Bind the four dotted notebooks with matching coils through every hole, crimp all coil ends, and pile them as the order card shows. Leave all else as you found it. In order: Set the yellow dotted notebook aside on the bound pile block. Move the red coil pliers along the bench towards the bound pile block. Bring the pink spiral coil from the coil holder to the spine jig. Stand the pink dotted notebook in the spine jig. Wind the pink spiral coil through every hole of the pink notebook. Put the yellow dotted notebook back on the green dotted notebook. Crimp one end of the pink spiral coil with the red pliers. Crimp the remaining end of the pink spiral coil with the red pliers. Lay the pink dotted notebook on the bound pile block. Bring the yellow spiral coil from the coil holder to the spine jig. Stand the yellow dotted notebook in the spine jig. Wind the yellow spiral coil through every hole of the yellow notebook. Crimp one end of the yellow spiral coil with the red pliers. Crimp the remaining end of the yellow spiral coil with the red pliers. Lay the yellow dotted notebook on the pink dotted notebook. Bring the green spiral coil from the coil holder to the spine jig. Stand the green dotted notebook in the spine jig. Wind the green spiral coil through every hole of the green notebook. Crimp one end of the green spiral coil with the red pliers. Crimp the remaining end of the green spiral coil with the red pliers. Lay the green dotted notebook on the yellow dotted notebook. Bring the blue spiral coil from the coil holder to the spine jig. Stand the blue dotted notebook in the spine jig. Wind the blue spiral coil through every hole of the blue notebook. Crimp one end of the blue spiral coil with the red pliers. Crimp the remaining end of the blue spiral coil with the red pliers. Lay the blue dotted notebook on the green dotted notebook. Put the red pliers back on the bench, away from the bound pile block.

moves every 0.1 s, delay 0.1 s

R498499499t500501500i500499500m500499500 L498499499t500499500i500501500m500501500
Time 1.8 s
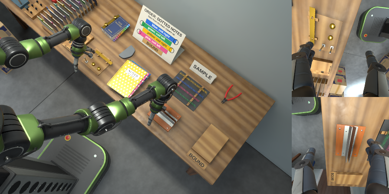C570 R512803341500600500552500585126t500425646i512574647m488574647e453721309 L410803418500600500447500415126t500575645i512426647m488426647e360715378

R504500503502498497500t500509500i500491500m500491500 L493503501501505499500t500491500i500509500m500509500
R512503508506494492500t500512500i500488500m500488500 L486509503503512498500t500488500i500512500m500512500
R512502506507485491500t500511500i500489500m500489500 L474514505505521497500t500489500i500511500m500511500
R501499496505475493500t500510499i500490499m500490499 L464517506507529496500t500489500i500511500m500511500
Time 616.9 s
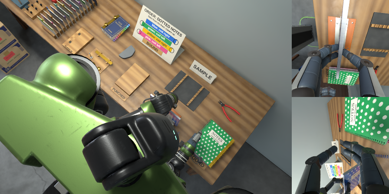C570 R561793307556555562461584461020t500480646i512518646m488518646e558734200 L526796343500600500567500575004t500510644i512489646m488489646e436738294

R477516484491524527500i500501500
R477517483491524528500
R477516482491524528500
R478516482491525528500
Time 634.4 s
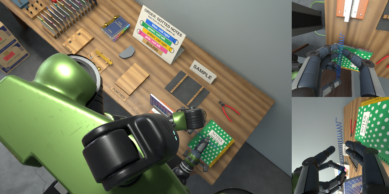C570 R570791301563524574487597479025t500478645i512521647m488521646e551734198 L554791317499600492564507576008t500513644i512488646m488488647e455741303

L496500496525499478500
L496501497525499478500
L496501497525499478500
L496502497526499478500
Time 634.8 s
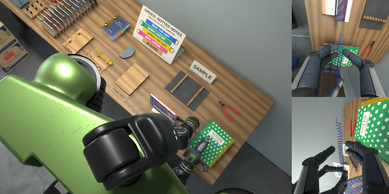C570 R570791301563524574487597479025t500478645i512521647m488521646e551734198 L553791317523595521560469574008t500513644i512488646m488488647e443740306

L497502497526499477500
L498502497525499478500
L499500497517499484500
L500499498509500491500
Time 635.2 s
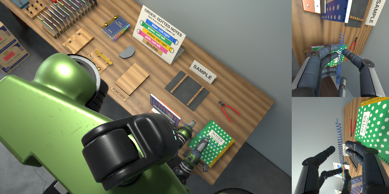C570 R570791301563524574487597479025t500478645i512521647m488521646e551734198 L553792316544576547547435560008t500513644i512488646m488488647e442739309

Lt500494498
hold
hold
hold
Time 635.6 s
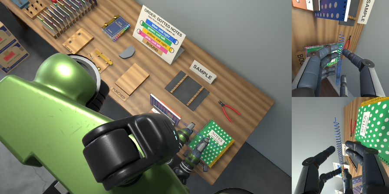C570 R570791301563524574487597479025t500478645i512521647m488521646e551734198 L553791316548571551543430557008t500513645i512488646m488488647e442739310

hold
hold
hold
L500500501
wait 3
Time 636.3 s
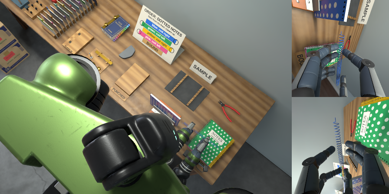C570 R570791301563524574487597479025t500478645i512521647m488521646e551734198 L553791316548571551543430557008t500513645i512488646m488488647e442739309

R497498502499498499500
R496498503499497499500t500503500i500496500m500496500
R496498503t500509500i500495500m500495500
Rt500504500
Rt500504500i500495500m500495500
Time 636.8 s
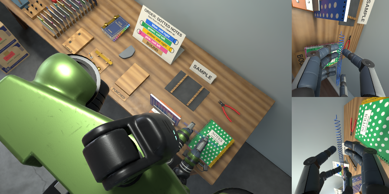C570 R569791302561525575488597478016t500484645i512517647m488517646e551734197 L553791316548571551543430557008t500513645i512488646m488488647e442739309

Rt500503500i500495500m500495500
R499499500t500501500i500499500m500499500
Rt500508497i500494498m500494498
Rt500501500i500498500m500498500
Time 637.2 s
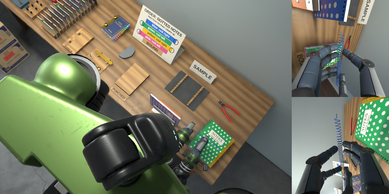C570 R569791302561525575488597478010t500486645i512513646m488514646e551734197 L553791316548571551543430557008t500513645i512488646m488489647e442739309

Rt500506498i500494498m500495498
Rt500510496i500491497m500491497
Rt500511495i500491496
Rt500510496
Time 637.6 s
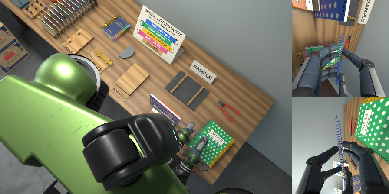C570 R569791302561525575488597478007t500488644i512512646m488512646e551734197 L553791316548571551543430557008t500513645i512488646m488489647e442739309

Rt500509497i500492497
Rt500508497m500493497
hold
Ri500493498m500493498
Rt500508497
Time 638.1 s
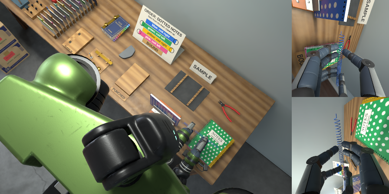C570 R569791302561525575488597478007t500487644i512512646m488512646e551734197 L553791316548571551543430557008t500513645i512488646m488489647e442739309

Rm500494498
Rt500507497
Rt500506498i500494498 Lt500497499i500503499m500504498
Rm500495498 Lt500501500i500501500m500501500
Lt500502500i500498500m500498500
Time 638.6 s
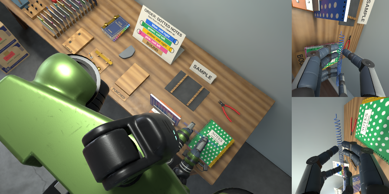C570 R569791302561525575488597478008t500487645i512512647m488512646e551734197 L553791316548571551543430557009t500514645i512488646m488488647e442739309

Rt500506498i500495498 Lt500502500i500497500m500497500
Lt500503500i500496500m500496500
Rt500505498 Lt500507500i500492500m500491500
hold
Rm500496498
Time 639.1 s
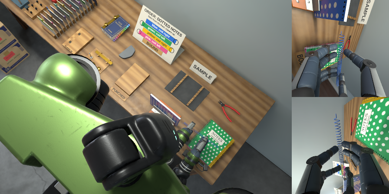C570 R569791302561525575488597478008t500487645i512512646m488512646e551734197 L553791316548571551543430557020t500519645i512482646m488482647e442739309

hold
Li500499501
L500500500495500504500t500501501
Rt500507498m500494499 L500499502485500512500
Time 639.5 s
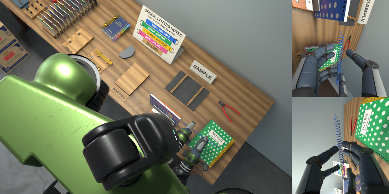C570 R569791302561525575488597478008t500487645i512512646m488512646e551734197 L553791316548572551544430557027t500522645i512478646m488478647e442739309

Rm500494498 L501498503476501520500
Ri500494498 L502496503471502524500
L503496503469503524500
Rt500505498i500495498m500495498 L504496503469503524500
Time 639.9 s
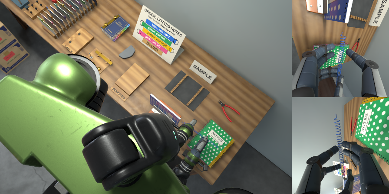C570 R569791302561524575488597478008t500487645i512512646m488512646e551734197 L553792317530591529556458571028t500523646i512478647m488478647e443740306

Rm500496498 L503498503468503525500
Rt500504498i500496498 L503498502468503525500
Rm500497499 L503499502468503525500
Rt500505498m500496499 L503499503469503525500
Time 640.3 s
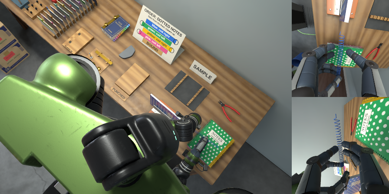C570 R569791302561525575488597478008t500487645i512512646m488512646e551734197 L553791317503600493564503577028t500523646i512478647m488478647e457741303

Rt500507497i500495498m500495498 L503500503469502525500
Ri500494498m500494498 L502500503469502525500
Rt500508497 L502500503474502521500
L500499502483501513500
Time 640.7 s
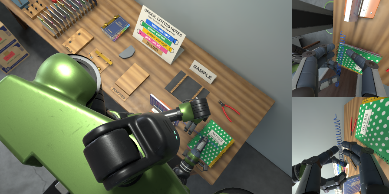C570 R569791302561525575488597478008t500487644i512512646m488512646e551734197 L554792317475588459558548566028t500523646i512478647m488478647e476739308

Ri500493498m500493498
L498499499
hold
hold
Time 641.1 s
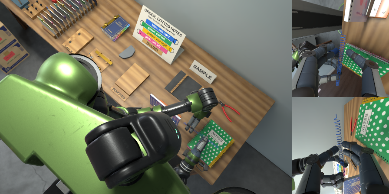C570 R569791302561525575488597478007t500487644i512512646m488512646e551734197 L554791317468580450554559560028t500523646i512478647m488478647e479738310

Rt500506498i500494498m500494498
Ri500495498m500495498
hold
Rt500505498
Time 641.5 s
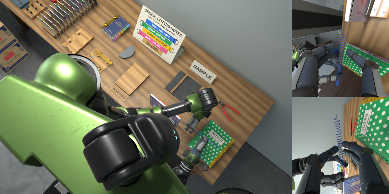C570 R569791302561525575488597478008t500487645i512512646m488512646e551734197 L554791317468581450554559560028t500523646i512478647m488478647e480738310

hold
Rm500496498
Ri500496498
hold
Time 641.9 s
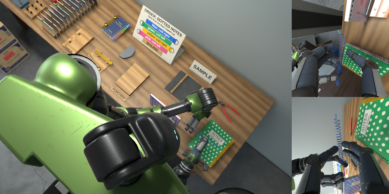C570 R569791302561525575488597478008t500487645i512512646m488512646e551734197 L554791317468581450554559560028t500523646i512478647m488478647e479738310

Rt500506498i500495498m500495498 L498499501
Rt500507498 L497499504501501500500
Ri500494498m500494498 L496499505t500494500i500506500m500509500
Rt500507497 Lm500510500
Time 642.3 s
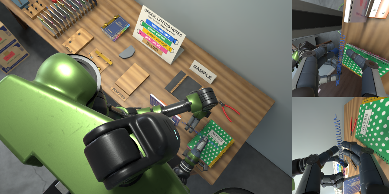C570 R569791302561525575488597478008t500487645i512512646m488512646e551734197 L554791318468581451554558560026t500522646i512479647m488479647e479738310

Lt500494500i500506500m500505500
Lt500494500i500506500m500505500
Lt500496499i500503499m500503499
Lt500491496i500507497m500508497
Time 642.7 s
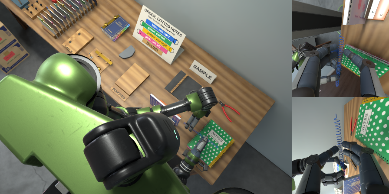C570 R569791302561525575488597478007t500487644i512512646m488512646e551734197 L553791319468581451555558560012t500515646i512486647m488487647e479738310

Lt500497499i500502499m500502499
Lt500495499i500504499m500504499
Lt500492497i500506498m500506498
Lt500489496i500508497m500508497
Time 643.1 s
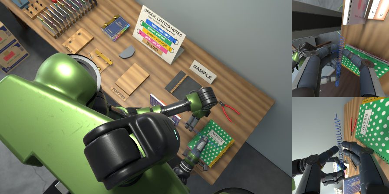C570 R569791302561525575488597478007t500487644i512512646m488512646e551734197 L553791319468581451555558560009t500513645i512487646m488487646e479738310

Lt500491496
Lt500492497i500507498
Lt500493497m500507498
Li500506498
Lt500494498m500506498
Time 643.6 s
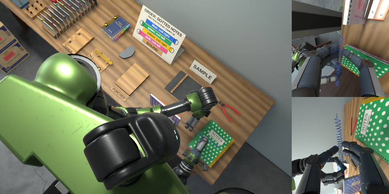C570 R569791302561525575488597478007t500487644i512512646m488512646e551734197 L553791319468581451555558560008t500513645i512487646m488488646e479738310

hold
Lt500494498i500505498
Lm500505498
Rt500505498i500495498m500495498 Lt500495498
Rt500502499i500498499m500498499
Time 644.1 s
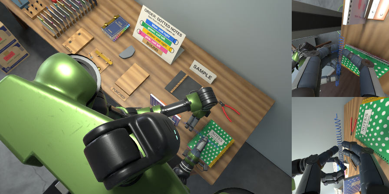C570 R569791302561525575488597478008t500487644i512512646m488512646e551734197 L553791319468581451555558560008t500513645i512488646m488488646e479738310

Rt500499500i500501500m500501500
Rt500498500i500502500m500502500 Li500504499
Rt500497500i500504500m500504500
Rt500496500i500504500m500504500
Rt500494500i500507500m500506500
